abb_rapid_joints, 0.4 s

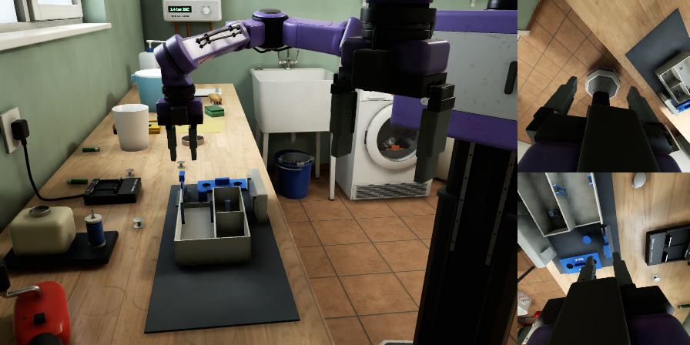R joints 116 75 56 93 -53 -98 -7, 492 -455 976, -1 1 -100, 80 -60 -1, 34. L joints 142 -6 20 69 17 -87 48, 576 82 1130, 0 0 -100, 0 -100 0, 94. Torso joints 786. Camera 967 309 1279, -63 -68 -37, -74 68 0
T_ROB_R: MoveAbsJ [116.4,74.8,56.3,93.3,-53.2,-98.4,-7.3], vmax, fine, tool0;
T_ROB_R: g_MoveTo 33.9;
T_ROB_L: MoveAbsJ [141.6,-6.4,20.5,69.0,17.1,-86.7,47.7], vmax, fine, tool0;
T_ROB_L: g_MoveTo 94.0;
Set_torso [785.5];

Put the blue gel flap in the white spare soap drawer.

T_ROB_R: MoveAbsJ [114.9,73.9,56.0,91.4,-54.1,-95.8,-10.6], vmax, fine, tool0;
T_ROB_L: MoveAbsJ [141.5,-6.4,20.5,68.9,17.2,-86.8,47.7], vmax, fine, tool0;
